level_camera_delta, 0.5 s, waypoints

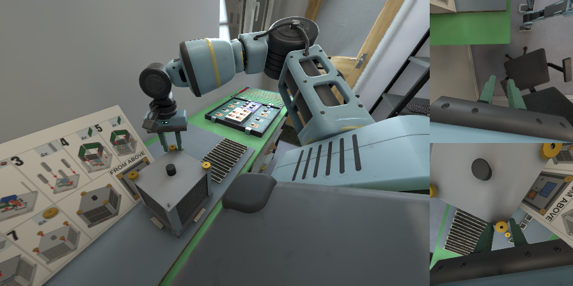R -139 303 365, 0 100 0, -99 0 -12, 34. L -395 194 -276, 0 100 0, 65 0 -76, 26. Base. Head -55 38. Camera 1277, 0 62 79, 100 0 0

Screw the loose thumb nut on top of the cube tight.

R499500500501362500500 L500500500499501501500
